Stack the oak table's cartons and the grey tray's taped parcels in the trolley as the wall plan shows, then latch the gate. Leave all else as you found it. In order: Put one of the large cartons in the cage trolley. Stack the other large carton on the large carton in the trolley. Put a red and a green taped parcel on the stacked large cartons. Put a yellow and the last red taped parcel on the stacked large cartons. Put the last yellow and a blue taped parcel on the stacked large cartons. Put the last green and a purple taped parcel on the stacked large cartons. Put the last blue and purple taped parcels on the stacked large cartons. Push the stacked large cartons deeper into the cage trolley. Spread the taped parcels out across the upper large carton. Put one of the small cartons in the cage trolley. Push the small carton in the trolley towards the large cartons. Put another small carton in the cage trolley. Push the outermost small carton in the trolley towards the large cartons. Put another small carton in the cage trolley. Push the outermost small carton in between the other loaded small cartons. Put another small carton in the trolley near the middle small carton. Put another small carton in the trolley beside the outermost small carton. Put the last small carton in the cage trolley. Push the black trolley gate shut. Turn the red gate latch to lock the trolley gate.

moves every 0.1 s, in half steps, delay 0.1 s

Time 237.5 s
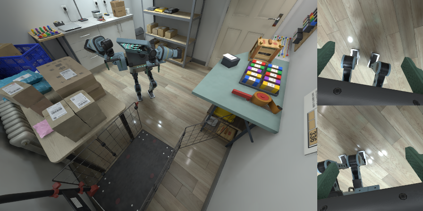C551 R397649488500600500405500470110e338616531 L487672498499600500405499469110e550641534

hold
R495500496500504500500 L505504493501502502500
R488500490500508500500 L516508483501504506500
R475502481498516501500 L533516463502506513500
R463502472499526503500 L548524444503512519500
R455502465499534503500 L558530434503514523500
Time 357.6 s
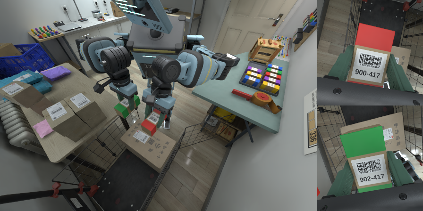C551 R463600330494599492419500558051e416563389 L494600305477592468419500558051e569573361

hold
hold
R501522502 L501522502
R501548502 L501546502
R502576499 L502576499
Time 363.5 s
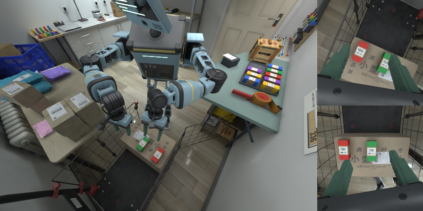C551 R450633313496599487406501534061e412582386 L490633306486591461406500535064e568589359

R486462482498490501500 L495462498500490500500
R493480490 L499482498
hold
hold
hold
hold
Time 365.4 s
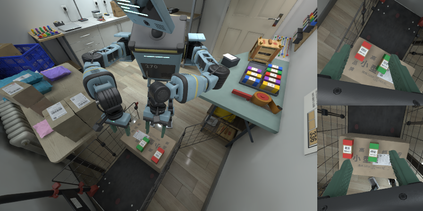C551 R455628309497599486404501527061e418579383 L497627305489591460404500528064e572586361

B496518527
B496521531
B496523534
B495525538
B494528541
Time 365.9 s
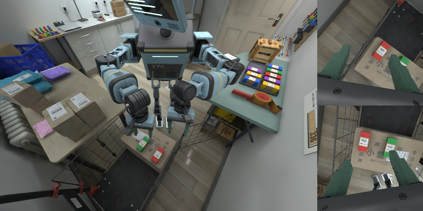C551 R484628306498599485401501516061e439579375 L526627306493591459401500517064e594586370

B494530545
R503498501 B494531547
B493533549
B493535552
B492536554
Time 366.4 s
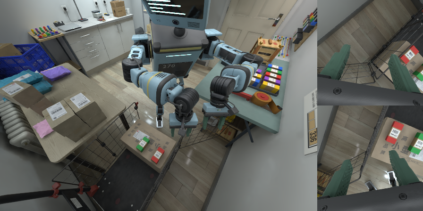C551 R530628306501599485400501499061e473579367 L571628313500591459400500500064e627586388

B492536554
B492537556
B492538558
B492539558
B491539558
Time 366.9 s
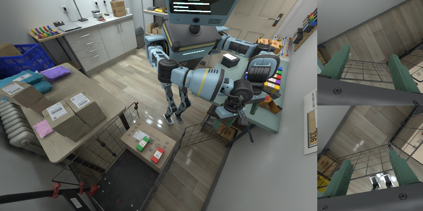C551 R584628317504599486402501478061e516579365 L623627333509591460402500479064e662586418

B491539558
B492538557
B492537557
B492537555
B492536554
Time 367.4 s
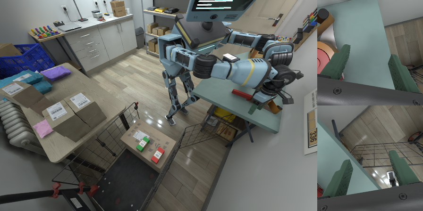C551 R638628341507599487410500457061e561579373 L672627366517591463409500458064e691586457

B493535552
B493534551
B493532549
B493531546
B494529543
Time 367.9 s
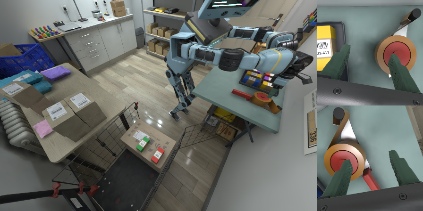C551 R680628373509599488420500440061e598579388 L709628403524591467420500440064e709586496

B495526540
L499500498502498499500 B496524537
B496522533
B496520529
B497517525
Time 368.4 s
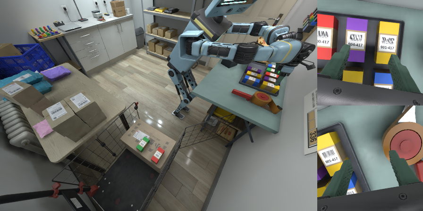C551 R707628401511599490430500429061e624579404 L731627436530591472430500429064e717586527

B497514521
B498511517
B499509513
B499506509
hold
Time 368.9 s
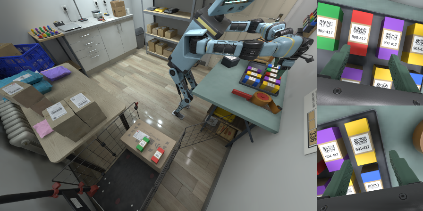C551 R719628417512599491436500423061e636579414 L740627454532591474436500423064e720586544

hold
hold
hold
hold
hold
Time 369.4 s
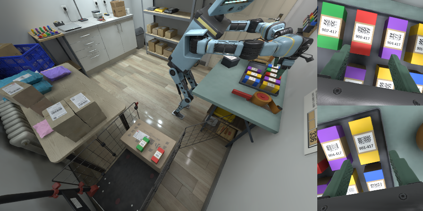C551 R720628418512599491436501423061e637579414 L741627455532591474436501423064e720586545

hold
R500502500 L502502499
R506516499 L513516495
R513534498 L528534488500498500500
R521556496 L544556480
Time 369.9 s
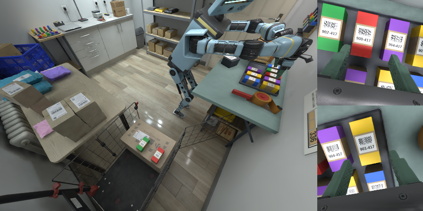C551 R721630419512599491436501423061e638579415 L743630454532591474437501423064e720587545

R524570494500498500500 L553568475498498501500
R520568494 L546568481498498501500
R514556497 L534556487
R506544499 L514544493
R503538501 L504538498
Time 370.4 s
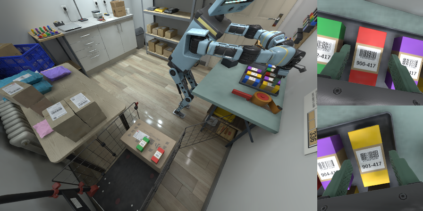C551 R726647417512599491437501423061e642589419 L754646450532591475438500422064e717595538

R500536500 L500536500500498500500
R500534500 L500536500
R500528500e501508502 L499526498
R498520501 L500518500
R500508500 L500510500
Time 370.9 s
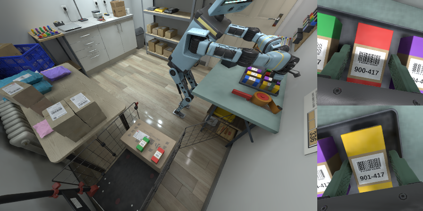C551 R726656417512599491437500422061e643594420 L754655449532591475438500421064e716600537

hold
L500500500
R500500500498500501486 L500500500500500500484
hold
R500498500500500500500
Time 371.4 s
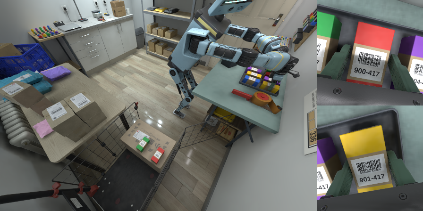C551 R726657417511599490437500422052e643595421 L754656449532591475439500421056e716601537

hold
hold
R500500500
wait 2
R500492500 L501492502
R500482500 L501482502
R500460500 L501460502
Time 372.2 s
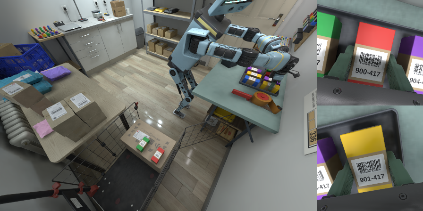C551 R726655417512599491437500422051e643594421 L754655449532591475439500421051e716600537

R497442499 L498440501500502500500
R492428497 L493428499500504500500
R482428496500504500500 L481428498500506500500
R458444488500514500500e465458457 L461444495500512500500
R433464478501520502500 L442464492500520500500
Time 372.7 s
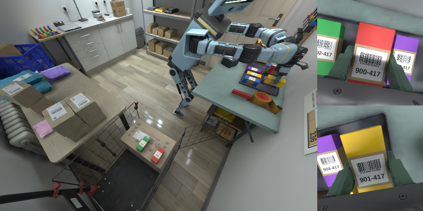C551 R723639417512599490435500424051e641586417 L751638449531591473435500424051e717593538

R414478472503524501500 L425480489500526500500
R404484471503528501500 L416484489500528500500
R401484470501530502500 L413484488500528500500
R401486470501528502500e418484445 L416484489501528502500
R401486470501528502500e417484452 L416486489501530502500
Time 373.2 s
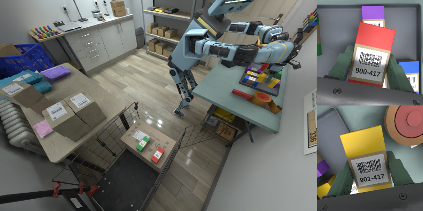C551 R699633409509599488418500443051e621580399 L730633446524591466419500442051e718589541

R401486470501528502500e416488458 L414486490500530500500
R404484471500528500500e416492464 L416484489500528500500
R410490474501526502500e420494471 L421490491501526502500e495498491
R431490479501520502500 L438492493501520502500
R455494487501514502500 L461494495500514500500
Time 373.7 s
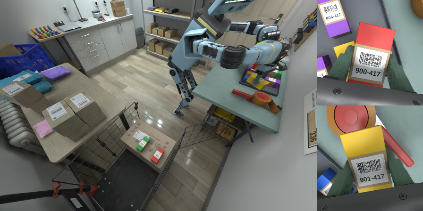C551 R673630401506599487406500465051e598577388 L707629443514591462406500465051e717588539

R480494492498508501500 L482494496
L496500500500502500500
R500500500500500500500 L500500500
hold
hold
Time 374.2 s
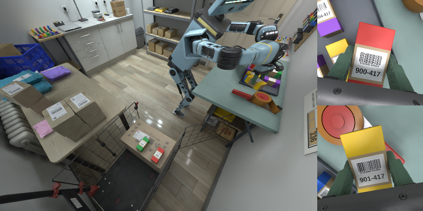C551 R669629400504599486405500469051e592577387 L704629443512591461405500470051e717588538

B500498498
B500495494
B501492489
B501489485
B501486481
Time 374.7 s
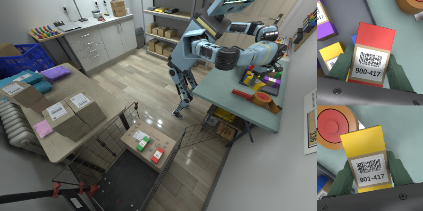C551 R665629396504599486404500472051e589577385 L701628438511591461404500472051e716588534

B501483477
B501480474
B501477470
B501474466
B501472463
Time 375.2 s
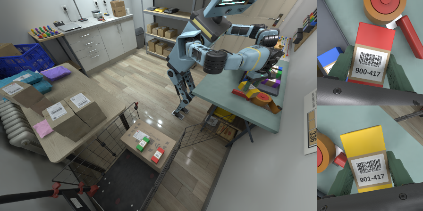C551 R646629380503599486402500481051e570577377 L685628418507591460402500482051e711588514

B502470461
B502468458
B501466455
B501464453
B501463452
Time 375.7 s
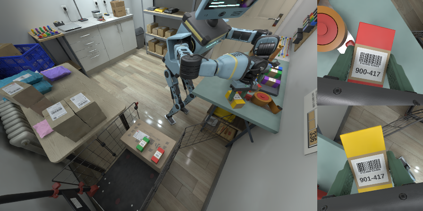C551 R612629359500599485400500497051e538577368 L657629390501591459400500498051e698588481

B501463451
B501463450
B502462449
B502461449
B501461449
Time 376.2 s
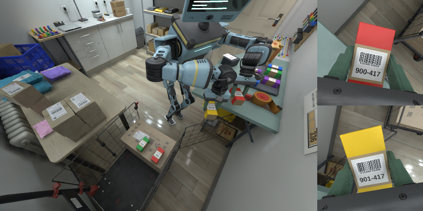C551 R567629341498599485401500517051e497577365 L618628363493591460401500517051e675588445

B501462450
B501463451
B501464452
B502465454
B502466456
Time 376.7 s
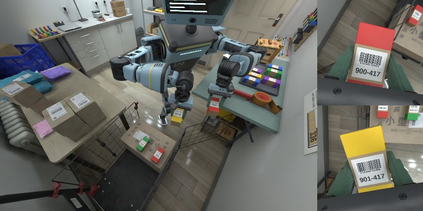C551 R520629332495599486406500535051e456577369 L574628344486591462406500535051e646588413

B501468458
B501470460
B501472463
B501475467
B501478471
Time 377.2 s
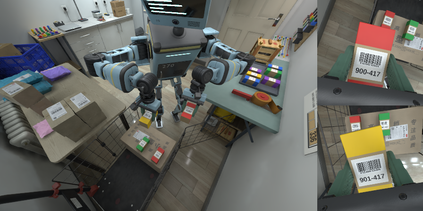C551 R482629331493599487413500549051e423577378 L537628335480591464413500549051e618588392

B502480474
B501483478
B501486482
B501489485
L503498501 B501493490
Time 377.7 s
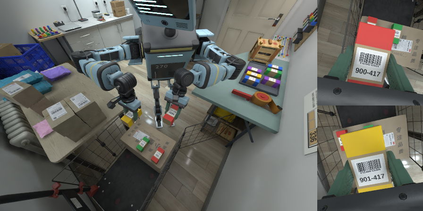C551 R460629334492599488417500556051e404577386 L515628332477591466418500557051e600588381

B500496495
hold
hold
hold
hold
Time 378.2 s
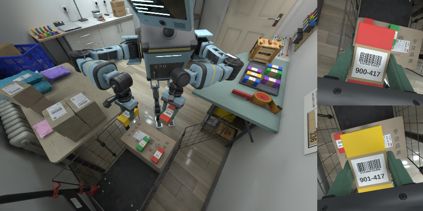C551 R457629334492599488418500557051e400577388 L512628332476591467418500558051e596588379

hold
hold
R501522502 L501522502
R503550501 L501550502
R503582501 L502582499
R504600500 L502600499
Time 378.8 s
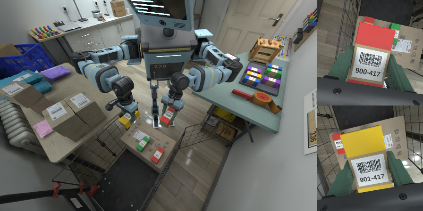C551 R457636334492599488418500558051e400579387 L512636332476591467418500558051e596591379

R504610503e506540490 L503610501
R504606503 L503610501
R504586503 L504608500
R503566501 L503608501
R503536501 L503610501
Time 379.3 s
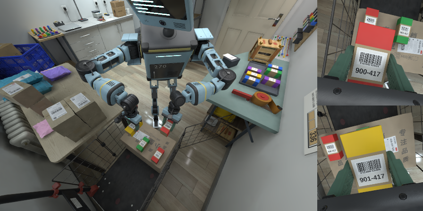C551 R458664334492599488418500558051e402591385 L513666332477591467418500558051e596606380

L503608501
L503608501
R500500500 L504610498
L502610499
L502606499
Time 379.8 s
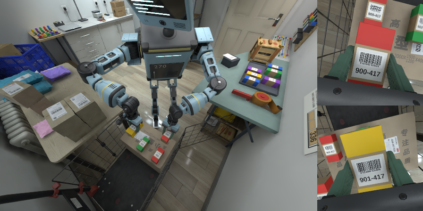C551 R459667334492599488418500558051e402593384 L514697332477591467418500558051e592622384

R500498500 L502598499
L502590499
L501576502
L501564502
L500546500
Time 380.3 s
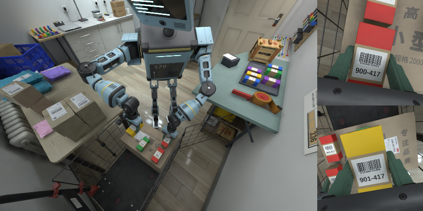C551 R459667334492599488418500558051e402593384 L515724332477591467418500558051e581637390

L500534500
L500522500
L498514501501500502510
hold
L502502499
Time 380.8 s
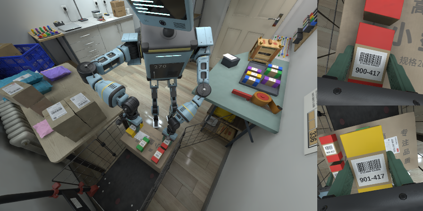C551 R459667334492599488418500558051e402593384 L514730332476591467418500558060e578639392

hold
hold
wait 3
R503498501 L502498499
hold
hold
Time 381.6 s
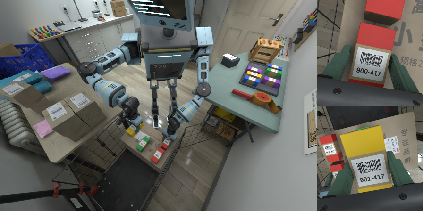C551 R459666334492599488418500558051e403593384 L515730332476591467418500558061e578639392

hold
L500484500
L501466502
L500444500
L498426501500498500500
L498410501
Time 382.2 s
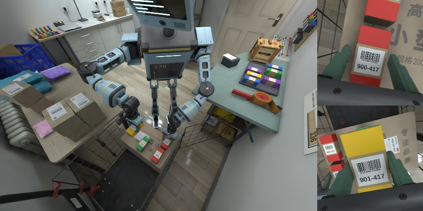C551 R459666334492599488418500558051e403593384 L515720332476591467418500558061e585634389

L498402501
L498398501
L496396502
L496396502
L499398498
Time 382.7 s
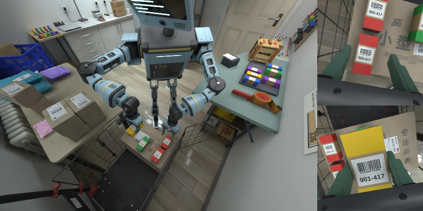C551 R459666334492599488418500558051e403593384 L514695332476591466418500557061e592622384

R508500494 L506404495
R521500485 L520416486
R546500467e545498470 L544440468
R568500452e572500456 L568462452e541480506
R577504445e583506455 L577476445e540490509
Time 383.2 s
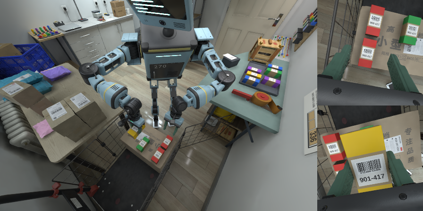C551 R464666331492599488418500558051e408593380 L519671329477591466418500557061e599609382

R575514448 L575482448
R551538463 L551482463499500498500
R526570480 L528492479
R507592492498500501500 L509498491
R501602497e526550498 L503500496500500500500
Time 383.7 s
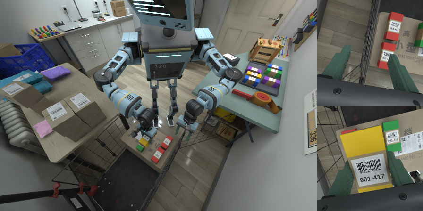C551 R480675319491599488418500558051e427599372 L535666318477591467418500557061e607606383

R500606500e527552500
R499604498e528556506
R498604501e533562508 L500498500
R498600501e537560510
R498592501e537556510 L501502502
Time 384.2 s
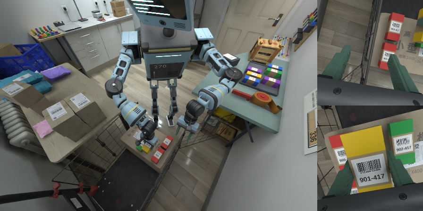C551 R480704318491599488418500558051e435615372 L535666317477591467418500557061e607606384

R499580498
R500568500
R500556500
R500542500
R500530500
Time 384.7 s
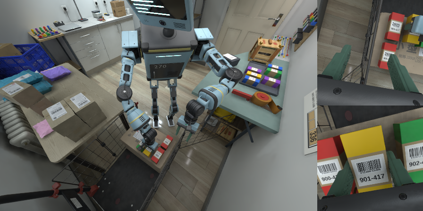C551 R480725318491599488418500558051e445629376 L535666317477591467418500557061e607606384

R500518500
R500512500500500500510
hold
hold
hold
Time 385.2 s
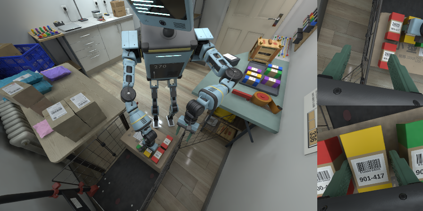C551 R480730318491599488418500558061e449633378 L535666317477591467418500557061e607606384

R500500500
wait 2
R500488500
R501474502
R500454500
R503436501e460450483
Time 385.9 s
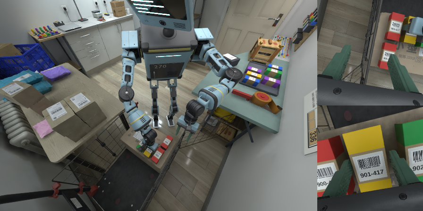C551 R480726318491599488418500558061e447631377 L535666317477591467418500557061e607606384

R502416499e454438481
R501404502e452436486
R500396500e456436489
R500394500e463436490
R501394502e466438495
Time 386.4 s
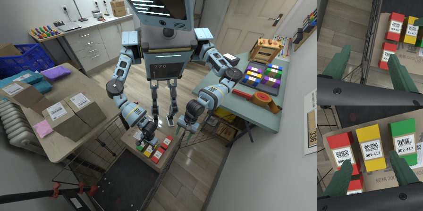C551 R480701319491599487418500558061e435615372 L535666317477591467418500557061e607606384

R501392502502498499500e470440498 L500498500
R505394504502496499500e475442499 L502492504502496499500
R512398505500492500500e485444497 L506484508504492498500
R522400511502484499500 L514462518506484499500
R531404518502476499500 L520444526510476497500
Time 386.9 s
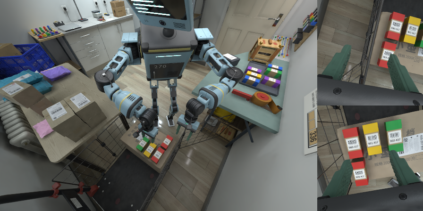C551 R482672320492599487415500553061e427598372 L536663319479592467415500553061e607605383

R538406521502470499500 L521430532512470496500
R540412525503466501500e508454498 L523430536513468495500
R539420523503466501500e511456499 L524434533513466495500
R536428518502466499500e511466499 L522438529513466495500
R533434517504466498500e512466501 L519442528513466495500
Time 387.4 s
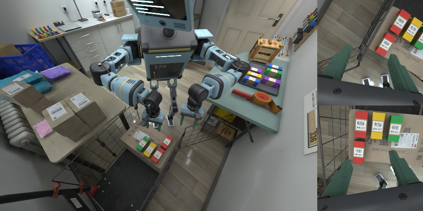C551 R492648326496599487403500526061e427586371 L542645328491596473403498526061e611595384

R529438517504466498503e513468500 L516450528514466497500
R528440515502468499500e511476499 L515450524513468498500
R526452516503470501500e511482499 L515460524513472495500e497478499
R520458512502478499500 L512462519509478495500e496474500
R513468507499486498500 L507472510505486497500
